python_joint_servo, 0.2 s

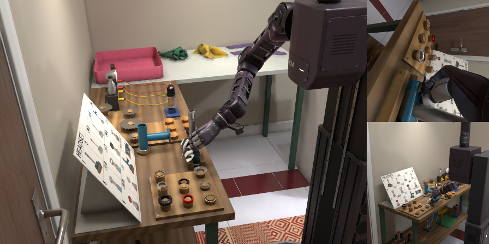R joints 5 53 -60 117 -29 -47 24, 386 -183 874, 58 -42 -70, 59 81 1, 0, tips 13 35 104, 18 44 106, 3 41 105, -11 38 102, -23 40 92. Torso joints 798. Base. Camera 611 913 1557, -15 -88 -46, -98 19 -4
arm.servo_j([0.094, 0.933, -1.051, 2.051, -0.512, -0.824, 0.410])
arm.gripper.move(0.000)
arm.move_thumb(0.013, 0.035, 0.104)
arm.move_index(0.018, 0.044, 0.106)
arm.move_middle(0.003, 0.041, 0.105)
arm.move_ring(-0.011, 0.038, 0.102)
arm.move_little(-0.023, 0.040, 0.092)
torso.move(0.798)
base.move(0.000, 0.000, 0.000)

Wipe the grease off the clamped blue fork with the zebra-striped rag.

arm.servo_j([0.082, 0.929, -1.053, 2.056, -0.523, -0.834, 0.410])
arm.move_thumb(0.018, 0.070, 0.082)
arm.move_index(0.015, 0.020, 0.094)
arm.move_middle(0.004, 0.032, 0.099)
arm.move_ring(-0.010, 0.039, 0.103)
